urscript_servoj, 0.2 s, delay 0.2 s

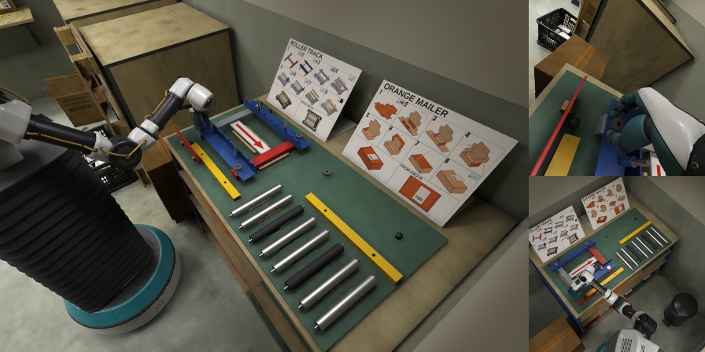R joints 36 18 80 49 -94 -56, 559 -262 61, 0 1 -100, 49 87 1, 24, tips 15 29 124, 24 65 125, 7 70 126, -10 40 66, -21 39 60. Torso joints 332. Base. Camera -34 -1069 757, 53 43 -73, 58 -81 -6
servoj([0.6275, 0.3078, 1.3903, 0.8571, -1.6427, -0.9728])
rq_move(192)
set_thumb([0.015, 0.029, 0.124])
set_index([0.024, 0.065, 0.125])
set_middle([0.007, 0.070, 0.126])
set_ring([-0.010, 0.040, 0.066])
set_little([-0.021, 0.039, 0.060])
set_torso([0.332])
set_base([0.000, 0.000, 0.0000])

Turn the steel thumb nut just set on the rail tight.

servoj([0.6974, 0.3043, 1.2738, 0.8404, -1.6214, -1.0231])
rq_move(201)
set_thumb([0.015, 0.028, 0.124])
set_middle([0.006, 0.062, 0.124])
set_base([0.000, 0.000, -0.0002])
